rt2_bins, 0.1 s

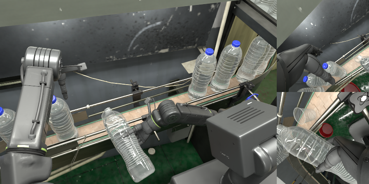R 391 180 1041, -8 100 0, 13 1 -99, 74, tips 4 2 105, 20 89 104, 4 88 105, -10 89 102, -24 89 85. L 487 330 1312, 0 0 -100, -100 0 0, 81, tips 13 10 103, 18 -89 104, 3 -90 105, -11 -90 102, -24 -88 86. Camera -32 289 1842, 59 -24 -77, -37 -93 0

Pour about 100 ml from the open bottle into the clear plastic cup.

0 128 128 128 128 128 128 66 128 128 128 128 128 128 128 128 128 128 128 128 128 128 128 128 128 128 128 128 128 0 128 128 128 128 128 128 128 128 128 128 128 128 128 128 128
